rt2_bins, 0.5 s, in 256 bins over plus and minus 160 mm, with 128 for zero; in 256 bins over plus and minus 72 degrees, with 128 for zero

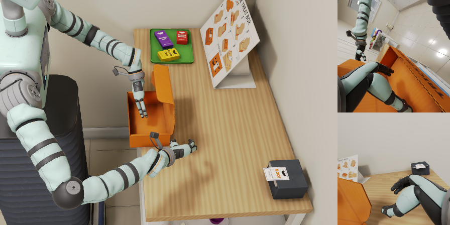R 539 -199 986, 13 85 -51, 99 -14 2, 42, tips 13 12 105, 18 67 105, 3 67 105. L 410 35 925, 23 3 -97, -10 100 1, 81, tips 13 10 103, 18 -88 105, 3 -90 105. Base. Camera 330 -1158 2190, 11 67 -73, 99 -9 6

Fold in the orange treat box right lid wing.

0 125 164 120 129 129 126 120 128 128 128 128 128 128 128 128 128 141 125 83 128 128 127 0 128 128 128 128 128 128 128 128 128 128 128 128
